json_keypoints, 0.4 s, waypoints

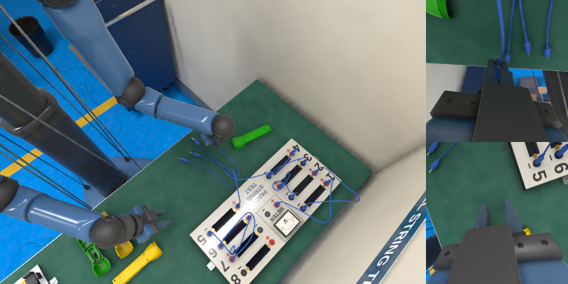R 428 -5 123, 20 51 -84, 93 -37 0, 30. L 364 338 78, -36 11 -93, -34 -94 2, 12. Base. Camera 655 -33 1011, -26 35 -90, 82 58 -1
{"right": {"points": [404.3, -66.2, 223.2, 405.2, 3.8, 122.6, 451.4, -14.6, 122.5]}, "left": {"points": [407.3, 324.7, 189.5, 358.8, 322.4, 78.6, 369.9, 352.8, 77.8]}, "base": [0.0, 0.0, 0.000]}

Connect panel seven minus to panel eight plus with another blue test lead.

{"right": {"points": [404.5, -66.1, 223.1, 405.4, 3.8, 122.4, 451.7, -14.7, 122.3]}, "left": {"points": [401.2, 323.0, 283.2, 406.4, 291.9, 167.0, 414.2, 310.5, 164.1]}, "base": [0.0, 0.1, 0.000]}
